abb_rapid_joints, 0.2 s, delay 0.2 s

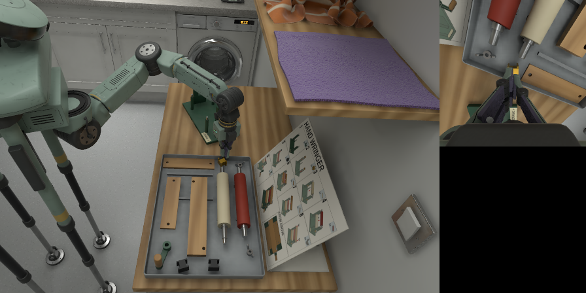R joints -38 109 89 101 -109 -88 22, 709 -127 77, 0 0 -100, -100 -8 0, 0. Torso joints 590. Base. Camera 371 -829 890, 29 64 -71, 93 -35 7
MoveAbsJ [-37.6,109.0,88.8,100.9,-109.0,-87.7,22.2], vmax, fine, tool0;
g_MoveTo 0.0;
Set_torso [590.3];
Set_base [0.0,0.0,0.0];

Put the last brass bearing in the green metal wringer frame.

MoveAbsJ [-37.4,108.6,89.4,101.4,-108.5,-87.1,20.2], vmax, fine, tool0;
Set_base [-0.1,0.2,0.0];
